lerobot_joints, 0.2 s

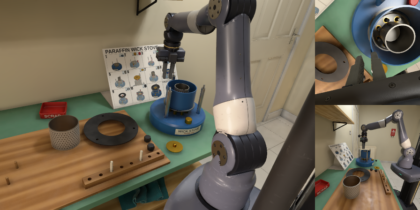R joints 31 33 70 0 76 8, 489 -251 240, 1 0 -100, -62 -78 -1, 17. Torso joints 497. Base. Camera -44 524 650, 51 -69 -51, -77 -64 10
{"j1.pos": 30.5, "j2.pos": 33.4, "j3.pos": 70.4, "j4.pos": 0.5, "j5.pos": 75.8, "j6.pos": 7.7, "grip.pos": 15, "t1.pos": 497.3, "forward.pos": 0.0, "left.pos": 0.0, "turn_left.pos": 0.0}

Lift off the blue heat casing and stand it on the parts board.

{"j1.pos": 31.8, "j2.pos": 33.6, "j3.pos": 70.1, "j4.pos": 0.2, "j5.pos": 75.8, "j6.pos": 7.3, "grip.pos": 15, "t1.pos": 497.3, "forward.pos": 0.0, "left.pos": 0.0, "turn_left.pos": 0.0}
